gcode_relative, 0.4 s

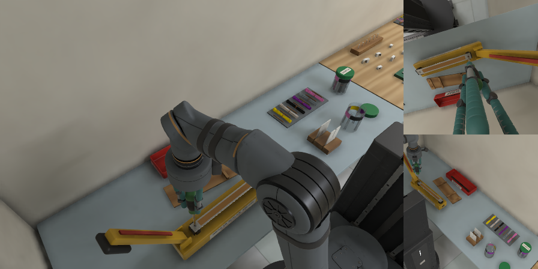R 264 -334 227, 1 -1 -100, 89 46 0, 31. Base. Camera 452 -4 924, -38 -54 -75, -80 60 -4

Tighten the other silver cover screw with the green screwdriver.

G91 G1 X-0.3 Y-0.6 Z6.9 A-0.2 B-0.1 C-15.8 S19.7
